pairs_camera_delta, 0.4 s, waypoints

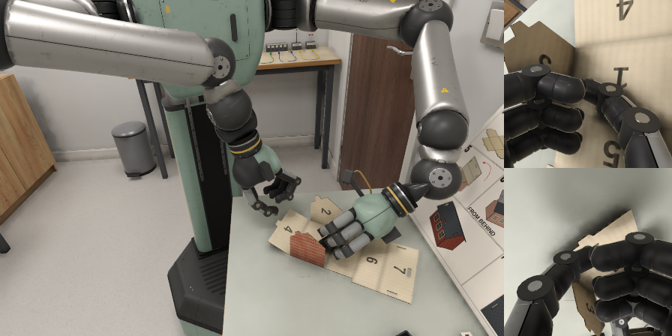R 44 83 632, 35 79 50, 81 -53 27, 0, tips 0 0 145, 23 11 108, 0 11 108, -23 11 108. L 136 150 591, -77 57 28, 36 4 93, 0, tips 0 0 145, 23 -11 108, 0 -11 108, -23 -11 108. Base. Camera 470, -7 -84 -54

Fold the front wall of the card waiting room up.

R: position x=-7 y=+20 z=+18 rotation rx=+9.6 ry=+10.6 rz=+7.3 thumb thumb_x=+0 thumb_y=+0 thumb_z=+0 index index_x=+0 index_y=+0 index_z=+0 middle middle_x=+0 middle_y=+0 middle_z=+0 ring ring_x=+0 ring_y=+0 ring_z=+0 | L: position x=+0 y=+4 z=+5 rotation rx=+0.2 ry=-0.1 rz=+0.0 grip=+3 thumb thumb_x=+0 thumb_y=+9 thumb_z=+3 index index_x=+0 index_y=+0 index_z=+0 middle middle_x=+0 middle_y=-1 middle_z=+1 ring ring_x=+0 ring_y=+0 ring_z=+0 | base forward=+0 left=+0 turn_left=+0.0
